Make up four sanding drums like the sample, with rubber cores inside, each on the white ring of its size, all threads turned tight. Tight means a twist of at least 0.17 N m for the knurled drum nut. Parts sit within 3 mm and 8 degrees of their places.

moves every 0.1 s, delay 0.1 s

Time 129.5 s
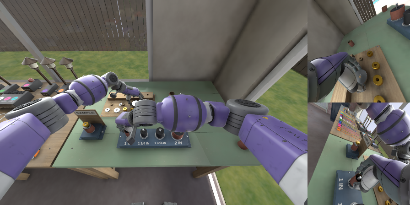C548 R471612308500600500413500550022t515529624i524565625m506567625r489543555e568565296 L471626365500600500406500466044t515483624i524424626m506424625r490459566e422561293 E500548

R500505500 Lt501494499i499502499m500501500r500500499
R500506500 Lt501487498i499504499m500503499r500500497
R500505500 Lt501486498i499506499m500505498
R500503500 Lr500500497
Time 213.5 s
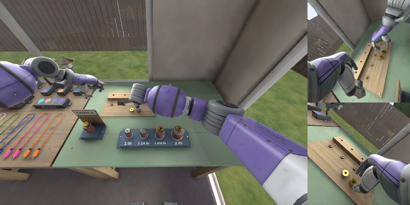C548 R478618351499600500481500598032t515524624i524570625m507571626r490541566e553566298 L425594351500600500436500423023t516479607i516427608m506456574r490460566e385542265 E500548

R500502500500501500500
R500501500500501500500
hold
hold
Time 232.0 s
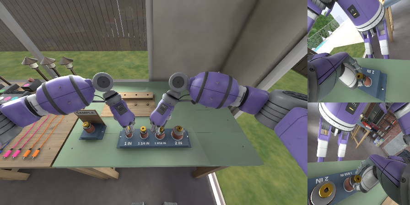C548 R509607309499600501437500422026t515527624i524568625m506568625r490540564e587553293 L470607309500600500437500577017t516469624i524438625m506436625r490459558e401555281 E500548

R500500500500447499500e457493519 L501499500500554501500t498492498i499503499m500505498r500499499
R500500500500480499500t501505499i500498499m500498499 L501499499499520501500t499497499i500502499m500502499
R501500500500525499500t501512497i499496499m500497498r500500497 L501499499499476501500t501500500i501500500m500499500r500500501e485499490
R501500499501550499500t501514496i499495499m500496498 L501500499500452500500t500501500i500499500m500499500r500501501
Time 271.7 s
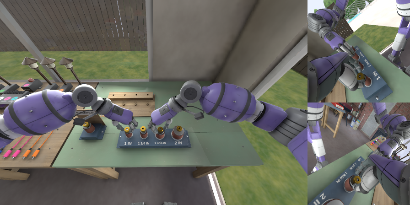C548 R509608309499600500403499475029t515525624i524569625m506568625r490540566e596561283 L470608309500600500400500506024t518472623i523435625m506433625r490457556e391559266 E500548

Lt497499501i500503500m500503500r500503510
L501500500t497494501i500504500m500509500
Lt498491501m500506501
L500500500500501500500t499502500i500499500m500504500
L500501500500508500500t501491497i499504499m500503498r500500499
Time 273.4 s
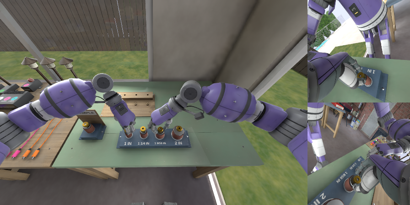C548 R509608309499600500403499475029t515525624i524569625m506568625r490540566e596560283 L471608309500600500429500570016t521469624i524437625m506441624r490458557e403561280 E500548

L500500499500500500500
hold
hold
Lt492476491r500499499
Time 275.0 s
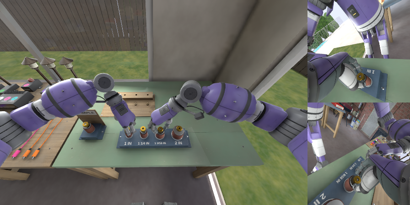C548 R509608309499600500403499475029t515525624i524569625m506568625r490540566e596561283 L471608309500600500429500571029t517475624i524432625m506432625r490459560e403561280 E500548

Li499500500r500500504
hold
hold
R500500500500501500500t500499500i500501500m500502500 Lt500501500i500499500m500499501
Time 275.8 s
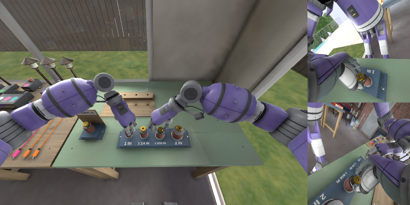C548 R509608309499600500403499476031t515524624i524569625m506570625r490540566e596561283 L471608309500600500430500571031t515476625i524431626m506430625r490460566e403561280 E500548

R500490500500501500500 L499494500
R501488500500502500500 L499490500
R503488500500504500500 L501487500
R506490500500508500500 L503489500500503500500
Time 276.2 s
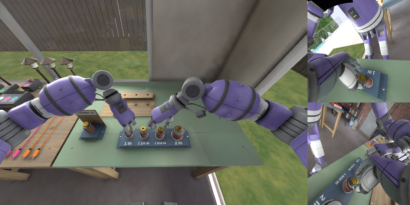C548 R510603309499600500402500479031t515524624i524569625m506570625r490540566e598559283 L471604309500600500430500571031t515476625i524431626m506430625r490460566e403559280 E500548

R508492500500512500500 L504493500500505500500
R510494500500516500500 L506494500500508500500
R511495500500518500500 L508494500500510500500
R512496500500518501500 L511495500500511500500
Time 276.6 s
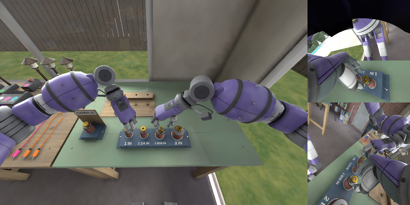C548 R514600309500600501400500501031t515524624i524569625m506570625r490540566e604557278 L473601309500600500438500579031t515476625i524431626m506430625r490460566e406559284 E500548

R512497500500518501500 L511496500500512500500
R512498500499518500500 L512496500500513500500
R511497501499518500500 L511496500500513500500
R512498501500518500500 L511497500500514501500
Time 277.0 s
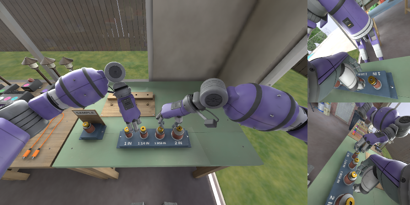C548 R518599309499600500403499525031t515524624i524569625m506570625r490540566e608555274 L478599309501600500452500588031t515476625i524431626m506430625r490460566e411559288 E500548

R512498500500518500500 L512498500500514501500e517495513
R512499500500518500500 L512498500500513500500e516491513
R511499500500518500500 L512498500500513500500e514488512
R511499500500518500500 L511499500500513500500e514487512
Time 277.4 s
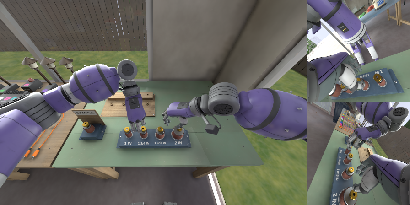C548 R523598309499600500413499550031t515524624i524569625m506570625r490540566e612554268 L482598309500600500471500596031t515476625i524431626m506430625r490460566e419557293 E500548

R512500500500519500500 L511500500500513500500e514486512
R512502500500518500500 L510501500500511500500e513487510
R510502500500516500500 L508502500500509500500e512488508
R508503500500514500500 L507503500500508500500e510493505
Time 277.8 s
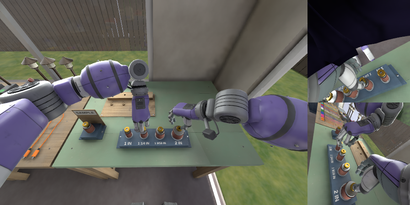C548 R529598309499600500432499573031t515524624i524569625m506570625r490540566e615554263 L487599309500600500490500600031t515476625i524431626m506430625r490460566e426550299 E500548

R507503501500511500500 L505503500500506500500
R505504500499508500500 L503504500500504500500
R503505500500504499500 L502504500
R501503500500502499500
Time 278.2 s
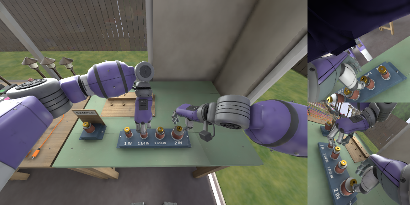C548 R531600310499600500442499581031t515524624i524569625m506570625r490540566e616555262 L489600309500600500497500600031t515476625i524431626m506430625r490460566e429549300 E500548

R500501499
hold
hold
hold
Le499490503
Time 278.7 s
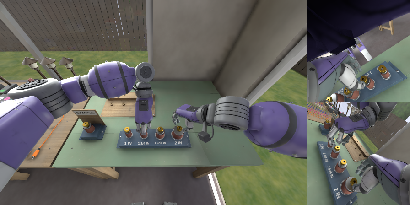C548 R531601309500600500443500582031t515524624i524569625m506570625r490540566e616555262 L489600309500600500497500600031t515476625i524431626m506430625r490460566e429550300 E500548

Re501497501 Le499480505
Le500477505
Le501478504
hold
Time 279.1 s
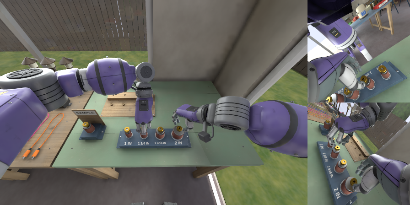C548 R531600309500600500443500582031t515524624i524569625m506570625r490540566e616554262 L489600309500600500497500600031t515476625i524431626m506430625r490460566e429541302 E500548

L500500500e500493501
hold
hold
hold
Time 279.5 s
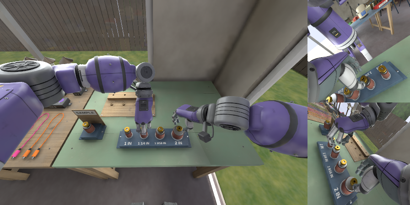C548 R531600309500600500443500582031t515524624i524569625m506570625r490540566e616554262 L489600309500600500497500600031t515476625i524431626m506430625r490460566e429539302 E500548

R500504500 L500504500
R500508500 L500508500
R500510500 L500510500
R500511500 L500511500
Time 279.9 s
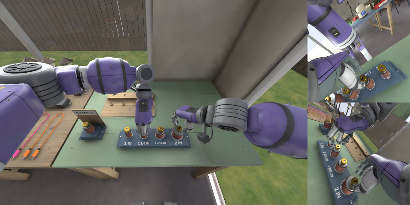C548 R531603309500600500443500582031t515524624i524569625m506570625r490540566e616555261 L489602309500600500497500600031t515476625i524431626m506430625r490460566e429540302 E500548

R500510500 L500510500
R500508500t500502500i500498500m500498500 L500508500t500498500i500502500m500502500
R500505500t501504500 L500505500t500495499
R500503500500497500500t500501500 L500503500500498500500t500498500
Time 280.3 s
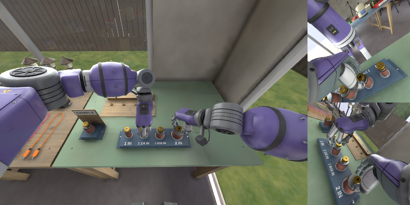C548 R531607309500600500443500582028t515526624i524568625m506569625r490540566e615557261 L489607309500600500497500600028t515475624i524432626m506431625r490460566e430542302 E500548

R500502500500481500500t501504499i500497499m500498499 L500501500500482500500
R501501500500464500500t500499500i500501500m500499500e506480502 L499500500500465500500e472500489
R500499500500457500500i500501500 L499500500500457500500
R500499501500456500500 L500500501500456500500
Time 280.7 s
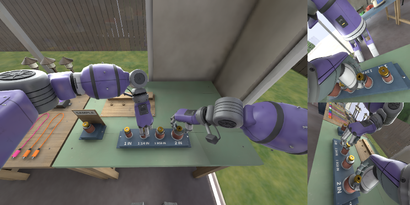C548 R531607309500600500413500550026t515527624i524568625m506567625r490540566e617551262 L489607309499600500455500590027t515474624i524432625m506432625r490460566e420543298 E500548

R500500501500455500500 L500500500500455500500e464498480
R500499501500452500500 L500500500500452499500
R499499500500449501500 L499500500501449499500
R499499500500452501500 L499500500500453500500e471490479
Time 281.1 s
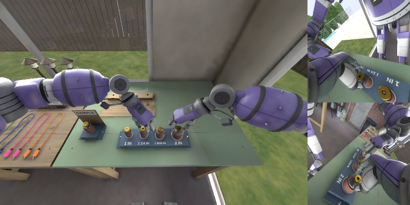C548 R531607310500600500400500490027t515526624i524568625m506567625r490540566e613551268 L489607309499600500412499547027t515474625i524432625m506432625r490460566e409543292 E500548

R500499500500457500500 L500500500500458500500
R500500500500459499500 L501500499500460500500
R500501500501461499500 L501500498500461499500e486511485
R500500500501460500500e474498525 L500499499500461499500e489529482
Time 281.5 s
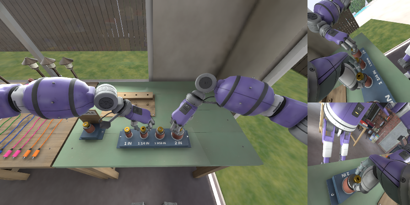C548 R531607310499600500426500432027t515526624i524568625m506567625r490540566e603554280 L489607309499600500401499485027t515474625i524433625m506432625r490460566e399539284 E500548

R500500499500458499500t500503500i500496500m500496500e472492526 L500500500500458500500t500496500i500505500m500504500e495543482
R500499500501452499500t500504500i500495500m500495500 L500500501501451501500t500495500e506544488
R500501500500464499500m500496500 L500501502501462500500m500505500
R500500501500503499500t500501500i499500500m500500499 L500499502501501499500t500496499i500502499m500501499
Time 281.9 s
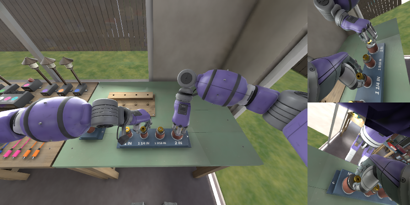C548 R531607309499600500483500401021t515528624i524564625m506564625r490540566e591552291 L489607309499600499430499428021t515471625i524436626m506435625r490460566e398554278 E500548

R500501500500535500500t501508498i499497499m500497498r500500499 L499501500500535500500t501489496i499504498m500504498r500500497
R500501500500546500500t501516495i499493497m500493497r500500497e532501477 L499500500500547500500t501486496i499506498m500505498
R500500500500546500500t502520494i499490497m500491497 L500499501500546500500t500489496r500500497
R500500500500546501500t503519494r500500497 L500499502500546500500t499486496i499508498m500507498r500500497
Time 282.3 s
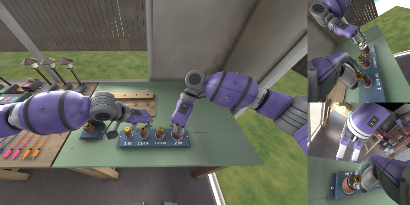C548 R531607309500600500434501425017t514530623i524563625m506562624r490540563e600552284 L489607309499600500403499475018t517468624i524437625m506435625r490460563e397549279 E500548

R500500500500546501500t503520494i499490498m499491497r500500497 L500499502500546499500
R500500500500547501500t503518494i499491497e529493469 L501499501500548499500m500507497r500500497
R500500500500549501500t503517495i499492498m500492498r500500497 L501499501499551499500t499487496r500499497
R500500500500552500500t502514496i498494498m500494498r500501497 L501499501499553500500t498488497i499506499m500506498
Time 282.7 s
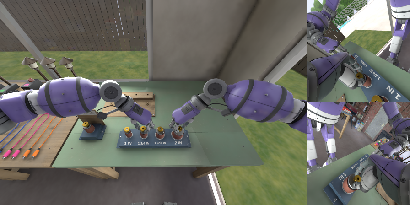C548 R531607310500600501401500486016t515530624i524562625m506561624r490540560e612550271 L489607309499600500410499543017t517469624i524438625m506436625r490459559e405549287 E500548

R500500499500550501500t502512496i498495498m500495498 L502499501500551500500t498489497r500499497e539500527
R500500499500548501500t502509498i499496499m500496499r500501498e511506477 L502499501500549500500t498490497i499505498m500505498
R499500499499548501500t502508498m500497499r500501498e503523479 L501499500499549500500t498491498i499503499m500503499r500499498
R499500499499550501500e494537483 L501499500499551500500t498493498e541492521
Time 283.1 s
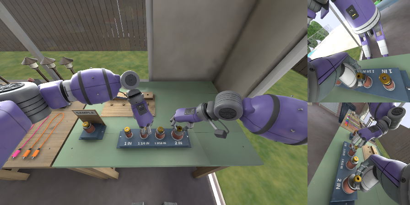C548 R531607309500600500417500556018t515530624i524563625m506562625r490541557e617553261 L489607309500600500462500592018t516469624i524438625m506436625r490458556e421549297 E500548

R500500500500528501500t501504499i499498499m500498499 L501498500500529500500t499496499i500501500m500501500
R500501500500488500500t501500500i499500500m500499500r500499501 L501499500500489500500t501500500i500501500m500501500r500501501
R499501500500461499500t501499500i500501500m500501500e504476511 L501499500500461500500t500501500i500499500m500499500e471500487
R500500500500455499500t500499500i500501500 L500499500499454500500t500501500i500499500m500499500
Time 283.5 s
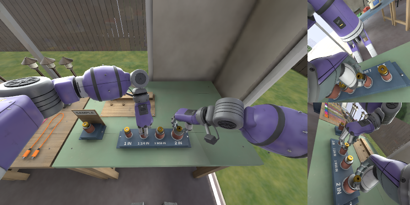C548 R531607309500600500420500560019t515529624i523564625m506563625r490541557e616558259 L489607309499600500468499595020t516471625i524437626m506435625r490458557e424547299 E500548

R501500501500455500500t500498500i500503500m500502500 L500499500500455499500t500502500i500498500m500498500
R500500501500451500500 L500500500500451499500t500502500i500497500m500497500e462498476
R500499500500448500500m500502500 L500500500500448500500t500502500m500499500
R499500500500450500500m500502500r500500502 L499500500500450500500i500497500r500500501
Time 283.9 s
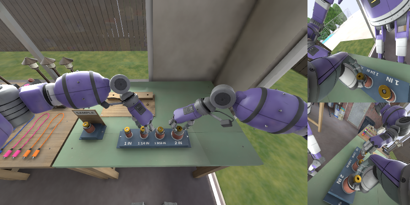C548 R531607310500600501401500483024t515527624i523566625m506565625r490541557e611554270 L489607310499600500408499540025t516473625i524434626m506432625r490459557e405547288 E500548

R499500500500454500500i500501500m500502500r500500505 L499501499500455500500r500501504
R500500500500456500500r500499506e474502530 L500501499500457500500m500499500r500501506
R500500499500457499500r500500506 L501500499500457499500t499501500m500499500r500501506e487514482
R500500500500456499500t500501500i501500500m500499500r500500504 L501500499500457499500t499498500i500502500m500501500r500500505e493533479
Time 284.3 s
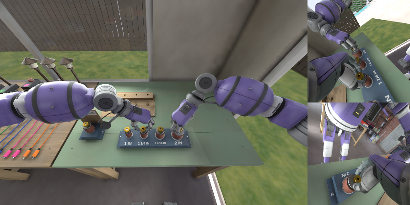C548 R531607309499600500434500425026t515526624i523567625m506567625r490540564e600555283 L489607309499600499403499475027t516474625i524432626m506432625r490460563e397548280 E500548

R500500500500452499500 L500500500501453500500i500501500m500501500e502544481
R500501500500449499500t501507499i500497500m500496499r500500501 L499500501501449500500t500491498i499505499m500504499r500500501
R500500500500477499500t500503500m500497500e486490514 L500499502501476500500t500497500i500504500m500503500r500500501
R500500500500521499500t500504499m500498499 L500500501500520500500t500495499i500503499m500503499
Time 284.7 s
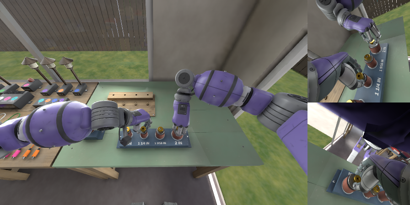C548 R531607309499600500487500401022t516529624i524566625m506565625r490540566e589555291 L489607309500600500433500426021t515470624i523435625m506434625r490460565e398561275 E500548

R501500500500544500500t501512496i499495498m500495498r500500498 L500501500500543501500t501486496i499507498m500506497r500500498e491472506
R501500499500547500500t502521493i499491497m500492496r500500497 L500500500500546500500t502478492i498509497m500509496r500500497e497464514
R501500499500546500500m500492497 L500499501499545500500t502481493m500508497
R500500499500546500500t505521493i499490497m500491497r500500497 L500499502499545500500t501482494r500500497
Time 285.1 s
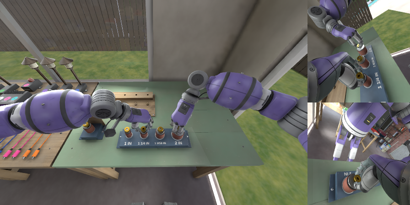C548 R531607310500600500434500425017t513531623i524564625m506562624r490540564e598553285 L489607309499600500403499474017t516468624i523436625m506436624r490460563e396552278 E500548

R500500499500548501500r500500497 L501499501500547499500t500484495r500500497
R500500499500550501500t505519494m500492497 L501499500500550499500i499508498m500507498
R500500499500553500500t505517495i498491498m500494498r500500497 L501499500499553500500t499485495m500506498r500499497e534501528
R500500498500553501500t505516495i498492498m500495498 L501499500499553500500t499487496i500507498
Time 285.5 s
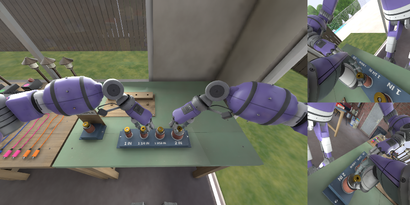C548 R531607310501600500400501498016t514531624i524564625m506561624r490540560e613551269 L489607309500600500415500553017t516468624i523436625m506436625r490459560e408550289 E500548

R500500498500549501500t504514496i498493498m500496498r500501497e515501474 L501499499499550500500t499488496m500505498r500499497
R499500498500547501500t504512497i499494498m500497499e506517478 L501499499500548500500t499489496i499506498
R498500498500549501500t504511497r500501498e498532480 L500499499500550501500t499489497i499505499m500504499r500499498
R499500499501542501500t503508498i499496499m500498499 L500499499500542501500t499492498i499503499m500503499
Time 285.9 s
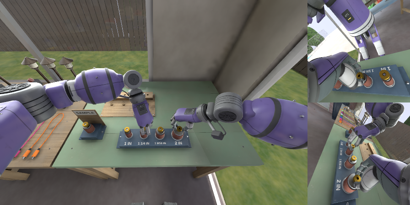C548 R531607309501600499423501564017t514531624i524564625m506562624r490541557e616557259 L489607309501600500472500596018t516469624i524437625m506436625r490458557e423549298 E500548

R499500499501506501500t501503500i500499500m500499500r500500501 L501499499499506501500t500498500i500501500m500501500r500500501
R498500499500469500500t500499500i500501500m500501500e505481507 L500499499499469501500t500501500i500499500m500499500e478500491
R498500499500455500500i500501500m500501500e503475515 L499499499500455501500m500498500
R499500500500454500500t500499500i500502500m500502500 L499500500500453500500t500501500i500498500m500498500
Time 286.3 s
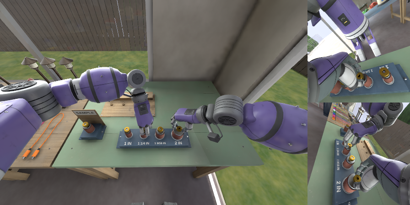C548 R531607309501600500414501552020t514529624i524565625m506563625r490541558e616556260 L489607309500600500458500591021t515471624i524436625m506435625r490458558e422549298 E500548

R501499500501451501500t500499500m500502500 L500500500500451500500t501501500i500498500m500498500
R500499500500447501500 L500500500500448500500
R499500500500447500500 L500500500500448500500e465494474
R499499500500450500500 L499500499500450499500
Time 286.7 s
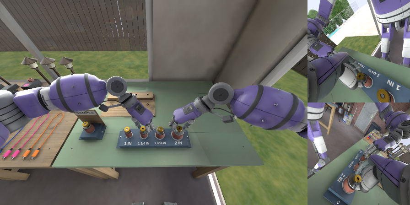C548 R531607310500600500402500480023t514528624i524567625m506565625r490541558e612553269 L489607309499600500407499537024t516472624i524433625m506433625r490458558e406550288 E500548

R499499499500453500500t500499500m500501500r500499503 L499500499501453499500t500501500r500501502
R500500499500453499500m500502500r500499505 L501501498500454500500t499501500i500499500r500501505e486515479
R500500500500452499500t501501500i500499500m500500501r500499508 L501500498500454500500t499499500i500501500m500501500r500501508e494534478
R500500500501450499500i499500500m500501501 L500500500500451500500t499499500i499500500m500501500e504546479
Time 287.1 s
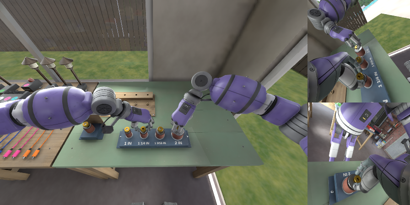C548 R531607310499600500439500420025t514527624i524567625m506566625r490540562e600556282 L489607309499600500405499468025t516473624i524433625m506433625r490459561e397550279 E500548

R500501499501449499500t501508498i499497499m500497499r500500502e468490527 L499500502500448500500t500492498i499504499m500503499r500500502
R500500500500478499500t500503500i500497500m500497500r500500501e487487514 L500499502501477500500t500497500i500503500m500503500r500500501
R500501500500521499500t500506499i500498500m500497499r500500499 L500500500501520500500t500495499
R501501499500544500500t501514496i500494499m500494498r500500498 L500501500500544501500t501487496i499506498m500506498r500500498
